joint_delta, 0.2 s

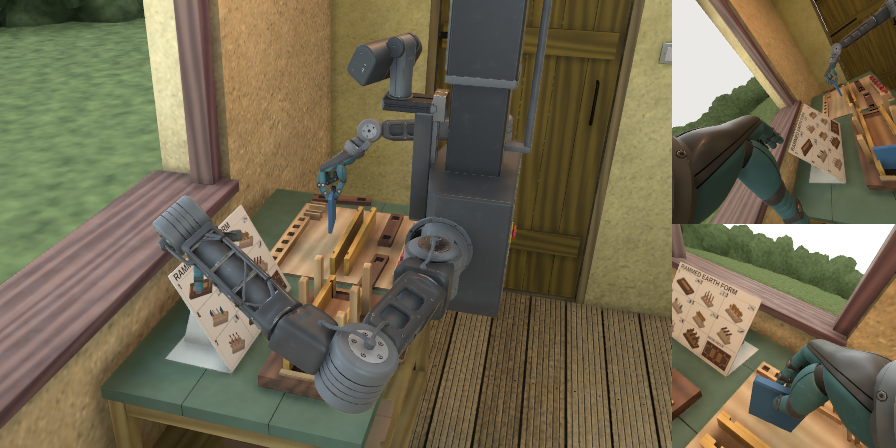R joints 101 103 -106 111 104 -50 -2, 441 -461 225, -5 28 -96, 99 16 0, 7, tips 15 35 124, 24 57 126, 6 57 125, -10 42 56. L joints 92 85 -70 107 128 -68 -37, 469 328 433, 13 -23 -97, -48 84 -26, 96, tips 15 12 123, 21 -106 124, 4 -106 125, -13 -107 122. Torso joints 397. Base. Camera -97 1332 1104, 25 -85 -46, -96 -28 0

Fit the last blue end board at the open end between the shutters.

R502478498516597451343493t501514495i499492497m500493497r500500501 B500500500
